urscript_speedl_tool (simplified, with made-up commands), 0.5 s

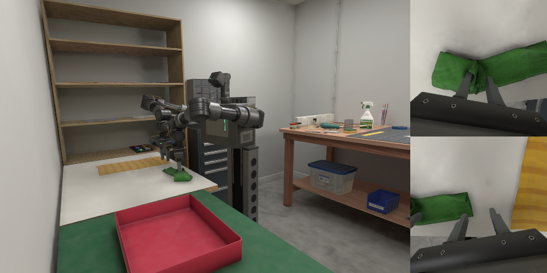R -275 387 1468, 0 100 0, -71 0 71, 49. L -167 422 1319, 0 100 0, -16 0 99, 32. Base. Camera 461, -1 17 99, 100 3 0

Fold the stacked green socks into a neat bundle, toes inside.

right: speedl(in_tool([0.004, -0.010, 0.006, 0.00, 0.00, 0.00]), a=5)
right: rq_move(142)
left: speedl(in_tool([0.000, -0.040, -0.119, 0.00, 0.00, -0.09]), a=5)
left: rq_move(175)
set_base([0.000, 0.000, 0.000])
